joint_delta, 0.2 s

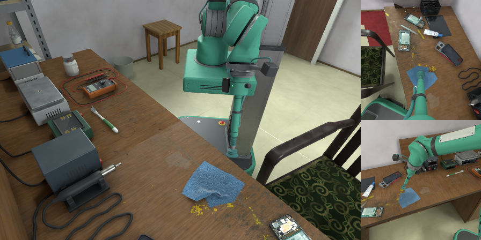R joints -93 -6 66 51 -14 52 131, 23 670 141, -2 41 -91, 78 57 24, 40. Torso joints 467. Camera 136 1080 609, 5 -75 -66, -100 -8 2

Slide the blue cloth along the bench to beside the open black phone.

done
